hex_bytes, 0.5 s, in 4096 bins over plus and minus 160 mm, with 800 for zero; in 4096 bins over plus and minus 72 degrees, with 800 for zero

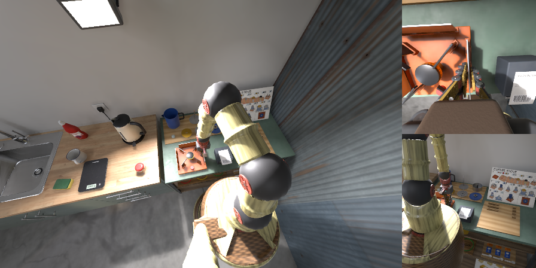R 17 970 389, 1 100 0, 98 -1 21, 9. Base. Camera 1899, 0 87 50, 100 0 0

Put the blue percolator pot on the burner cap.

8107FE69D800800800E6C800800800
